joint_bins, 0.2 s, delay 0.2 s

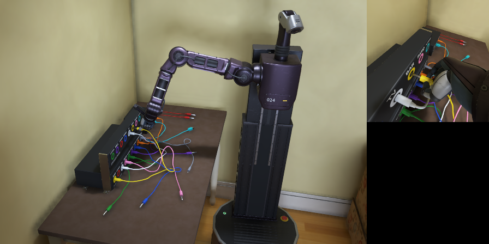R joints 0 108 -65 90 -95 54 17, 121 -657 156, 14 -49 -86, -97 9 -21, 2, tips 14 28 90, 15 48 92, 5 38 53, -8 36 47, -18 35 43. Torso joints 741. Base. Camera 1622 -267 1054, -87 -10 -48, -12 99 1

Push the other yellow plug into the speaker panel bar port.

128 126 129 121 131 130 122 0 128 128 127 128 127 127 128 128 128 128 128 128 128 128 128 128 128 128 128
